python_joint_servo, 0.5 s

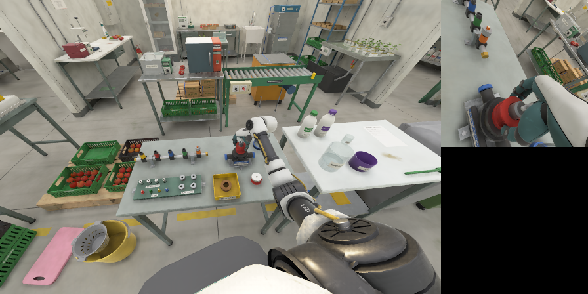R joints 28 25 82 41 -78 -28, 560 -357 91, 0 0 -100, 90 43 0, 49, tips 14 13 124, 24 77 125, 6 77 126, -10 43 56, -22 42 51. Torso joints 462. Base. Head -22 46. Camera 67 -36 685, 64 -26 -72, -38 -93 0
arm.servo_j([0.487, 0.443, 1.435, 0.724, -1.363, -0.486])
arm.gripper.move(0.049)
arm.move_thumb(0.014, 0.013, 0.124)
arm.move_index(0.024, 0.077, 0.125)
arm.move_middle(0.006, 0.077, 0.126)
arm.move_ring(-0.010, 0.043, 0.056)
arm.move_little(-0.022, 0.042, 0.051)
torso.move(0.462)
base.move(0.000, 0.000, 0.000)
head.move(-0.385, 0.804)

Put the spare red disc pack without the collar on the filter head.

arm.servo_j([0.508, 0.460, 1.464, 0.748, -1.413, -0.480])
arm.gripper.move(0.068)
arm.move_thumb(0.014, 0.005, 0.124)
arm.move_index(0.024, 0.087, 0.125)
arm.move_middle(0.006, 0.089, 0.125)
arm.move_ring(-0.010, 0.040, 0.059)
arm.move_little(-0.021, 0.039, 0.054)
